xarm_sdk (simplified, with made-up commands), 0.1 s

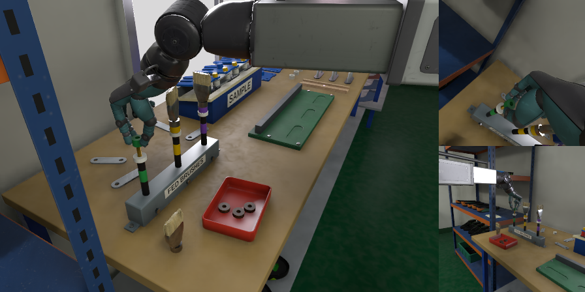R 759 175 187, 0 0 -100, 100 0 0, 15, tips 15 32 121, 24 60 122, 6 63 122, -8 29 64, -17 31 57. Camera 382 533 480, 42 -74 -53, -87 -49 0
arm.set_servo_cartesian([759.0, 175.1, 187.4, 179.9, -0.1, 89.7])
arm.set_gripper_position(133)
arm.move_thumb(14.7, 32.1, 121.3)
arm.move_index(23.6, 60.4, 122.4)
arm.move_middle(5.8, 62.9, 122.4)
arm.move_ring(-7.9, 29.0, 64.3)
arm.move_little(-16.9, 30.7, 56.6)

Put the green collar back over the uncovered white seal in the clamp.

arm.set_servo_cartesian([759.5, 175.1, 182.3, 179.9, -0.2, 89.7])
arm.set_gripper_position(5)
arm.move_thumb(15.2, 42.1, 118.3)
arm.move_index(22.6, 55.4, 120.8)
arm.move_middle(5.5, 57.9, 120.8)
arm.move_ring(-8.2, 29.3, 62.4)
arm.move_little(-16.2, 30.7, 57.7)
